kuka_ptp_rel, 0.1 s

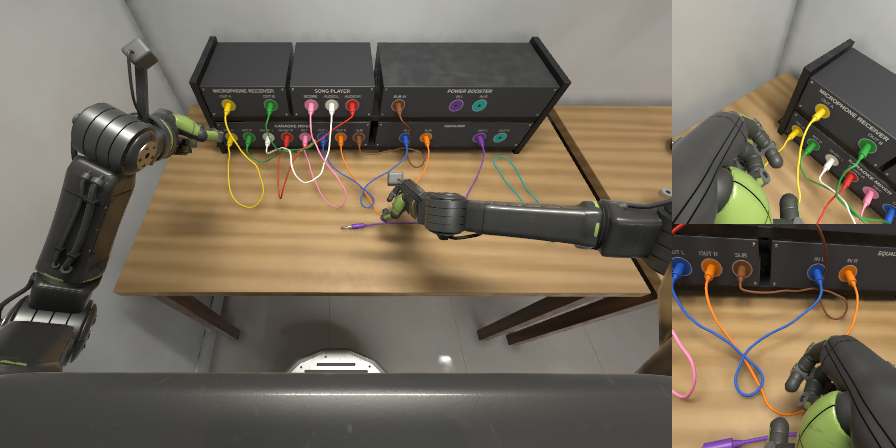R joints 65 47 -100 110 -164 52 -55, 492 -120 65, 14 48 -87, 93 -36 -5, 15, tips 17 26 106, 17 68 108, 6 44 74, -10 41 66, -22 39 60. L joints 26 36 -15 126 21 -91 105, 526 238 268, 54 -52 -66, -56 -81 18, 15, tips 17 -26 107, 17 -68 108, 6 -44 74, -10 -40 66, -21 -39 59. Torso joints 445. Base. Head 0 58. Camera 91 0 639, 52 0 -85, 0 -100 0

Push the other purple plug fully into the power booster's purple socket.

R: PTP_REL {A1 -0.19, A2 -0.49, A3 -1.13, A4 -2.70, A5 0.26, A6 -6.98, A7 -4.61}
R: GRIP(14.9)
L: PTP_REL {A1 -0.08, A2 0.01, A3 0.00, A4 -0.03, A5 -0.03, A6 0.10, A7 0.00}
